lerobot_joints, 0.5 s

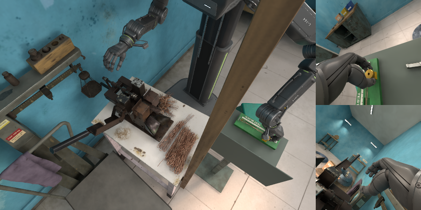R joints 2 12 -21 118 -5 -38 17, 537 -82 285, 64 18 -75, 72 20 67, 35, tips 12 15 105, 18 63 106, 3 63 105, -10 64 102, -23 65 92. L joints -41 61 8 97 36 -81 138, 206 568 80, 7 -8 -99, 60 -79 11, 23, tips 12 -23 105, 21 -57 105, 5 -59 105, -8 -34 56, -18 -33 50. Torso joints 860. Base. Camera 771 460 925, -33 -38 -87, -73 69 -2
{"right_j1.pos": 1.8, "right_j2.pos": 12.2, "right_j3.pos": -21.1, "right_j4.pos": 118.3, "right_j5.pos": -5.5, "right_j6.pos": -37.7, "right_j7.pos": 17.4, "right_grip.pos": 44, "right_thumb_x.pos": 12.3, "right_thumb_y.pos": 15.3, "right_thumb_z.pos": 104.7, "right_index_x.pos": 17.8, "right_index_y.pos": 63.3, "right_index_z.pos": 105.6, "right_middle_x.pos": 3.0, "right_middle_y.pos": 63.1, "right_middle_z.pos": 105.3, "right_ring_x.pos": -10.5, "right_ring_y.pos": 63.7, "right_ring_z.pos": 102.4, "right_little_x.pos": -23.2, "right_little_y.pos": 65.2, "right_little_z.pos": 91.6, "left_j1.pos": -41.0, "left_j2.pos": 61.0, "left_j3.pos": 8.3, "left_j4.pos": 96.7, "left_j5.pos": 36.4, "left_j6.pos": -80.7, "left_j7.pos": 138.1, "left_grip.pos": 28, "left_thumb_x.pos": 12.3, "left_thumb_y.pos": -22.8, "left_thumb_z.pos": 104.5, "left_index_x.pos": 20.6, "left_index_y.pos": -56.9, "left_index_z.pos": 105.3, "left_middle_x.pos": 5.1, "left_middle_y.pos": -59.5, "left_middle_z.pos": 104.7, "left_ring_x.pos": -8.0, "left_ring_y.pos": -33.9, "left_ring_z.pos": 55.6, "left_little_x.pos": -17.6, "left_little_y.pos": -33.1, "left_little_z.pos": 49.7, "t1.pos": 859.6, "forward.pos": 0.0, "left.pos": 0.0, "turn_left.pos": 0.0}

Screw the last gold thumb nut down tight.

{"right_j1.pos": 1.7, "right_j2.pos": 12.2, "right_j3.pos": -21.1, "right_j4.pos": 118.4, "right_j5.pos": -5.6, "right_j6.pos": -37.8, "right_j7.pos": 17.4, "right_grip.pos": 44, "right_thumb_x.pos": 12.2, "right_thumb_y.pos": 14.6, "right_thumb_z.pos": 104.3, "right_index_x.pos": 17.8, "right_index_y.pos": 64.0, "right_index_z.pos": 105.5, "right_middle_x.pos": 2.6, "right_middle_y.pos": 63.2, "right_middle_z.pos": 105.0, "right_ring_x.pos": -10.5, "right_ring_y.pos": 63.3, "right_ring_z.pos": 102.1, "right_little_x.pos": -23.3, "right_little_y.pos": 64.9, "right_little_z.pos": 91.7, "left_j1.pos": -63.6, "left_j2.pos": 67.3, "left_j3.pos": 15.1, "left_j4.pos": 102.6, "left_j5.pos": 23.0, "left_j6.pos": -53.2, "left_j7.pos": 117.8, "left_grip.pos": 6, "left_thumb_x.pos": 13.5, "left_thumb_y.pos": -35.8, "left_thumb_z.pos": 101.0, "left_index_x.pos": 19.1, "left_index_y.pos": -51.7, "left_index_z.pos": 104.2, "left_middle_x.pos": 5.1, "left_middle_y.pos": -52.2, "left_middle_z.pos": 103.7, "left_ring_x.pos": -8.0, "left_ring_y.pos": -33.9, "left_ring_z.pos": 52.3, "left_little_x.pos": -17.6, "left_little_y.pos": -33.1, "left_little_z.pos": 47.7, "t1.pos": 859.4, "forward.pos": 0.0, "left.pos": 0.0, "turn_left.pos": 0.0}
